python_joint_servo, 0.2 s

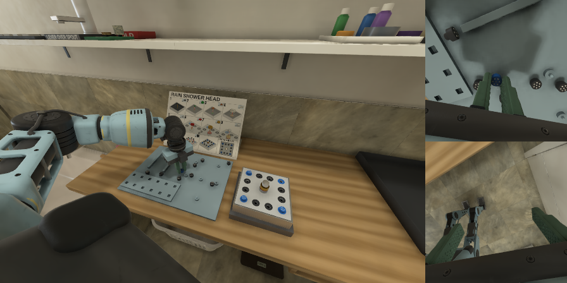R joints 29 115 17 123 -55 96 -143, 315 -386 316, 0 0 -100, 0 -100 0, 110. L joints 113 66 -104 101 88 -77 105, 474 401 43, 0 0 -100, 94 -34 0, 16. Torso joints 449. Base. Head 32 36. Camera 163 47 519, 69 43 -59, 53 -85 0
right.servo_j([0.515, 2.005, 0.296, 2.152, -0.966, 1.673, -2.495])
right.gripper.move(0.110)
left.servo_j([1.968, 1.158, -1.822, 1.758, 1.531, -1.340, 1.832])
left.gripper.move(0.016)
torso.move(0.449)
base.move(0.000, 0.000, 0.000)
head.move(0.559, 0.627)

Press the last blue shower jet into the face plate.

right.servo_j([0.517, 2.005, 0.296, 2.150, -0.966, 1.674, -2.496])
left.servo_j([2.024, 1.138, -1.808, 1.773, 1.564, -1.400, 1.843])
left.gripper.move(0.000)
